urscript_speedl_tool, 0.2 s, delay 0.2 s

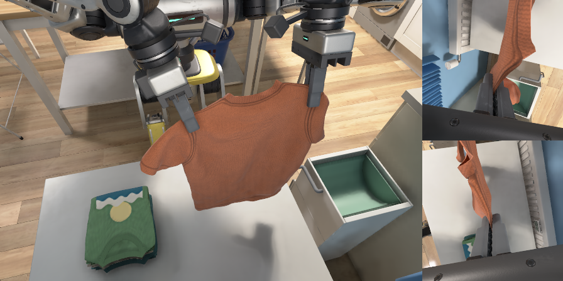R -32 337 304, 33 93 -19, 23 -27 -93, 2. L 185 327 355, 8 94 -34, -13 34 93, 3. Base. Camera 1439, 1 79 62, 100 -1 0

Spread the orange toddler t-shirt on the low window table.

speedl(in_tool([0.006, 0.002, -0.018, -0.10, -0.42, 0.01]), a=5) # right
rq_move(255) # right
speedl(in_tool([-0.002, 0.003, -0.001, 0.00, 0.00, 0.00]), a=5) # left
rq_move(246) # left
set_base([0.000, 0.000, 0.00])
